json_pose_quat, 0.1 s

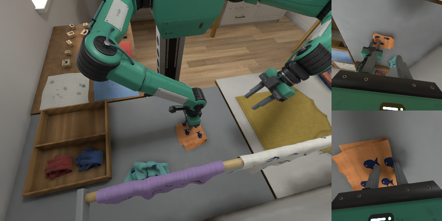R 517 -69 13, 5 -1 -100, -100 0 -5, 34. L 575 134 241, 0 -50 -87, 100 1 -1, 45. Base. Camera 826 -283 719, -50 15 -85, 24 97 3
{"right": {"position": [0.517, -0.069, 0.013], "rotation": [0.015, -0.707, 0.707, -0.021], "gripper": 0.034}, "left": {"position": [0.575, 0.134, 0.241], "rotation": [0.182, 0.680, 0.685, -0.185], "gripper": 0.045}, "base": [0.000, 0.000, 0.000]}

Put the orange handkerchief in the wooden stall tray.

{"right": {"position": [0.519, -0.069, 0.013], "rotation": [0.018, -0.707, 0.707, -0.022], "gripper": 0.029}}
